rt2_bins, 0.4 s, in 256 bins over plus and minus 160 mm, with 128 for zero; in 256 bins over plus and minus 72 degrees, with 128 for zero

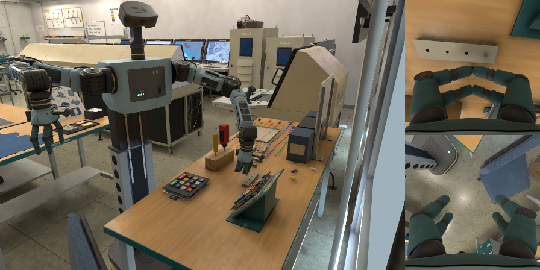R 200 -470 346, 1 1 -100, 76 -64 0, 78, tips 19 -47 131, 19 47 131, -19 47 131, -19 -47 131. L 470 275 46, -7 -3 -100, 34 -94 0, 0, tips 19 8 108, 19 -8 108, -19 -6 108, -19 6 108. Base. Camera 1206 -708 703, -68 65 -35, 70 72 -1

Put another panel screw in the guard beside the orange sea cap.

0 128 128 128 128 128 128 77 128 128 128 128 128 128 128 128 128 128 128 128 105 51 139 128 128 175 255 128 128 128 128 129 128 128 129 128 128 128 128 128 128 128
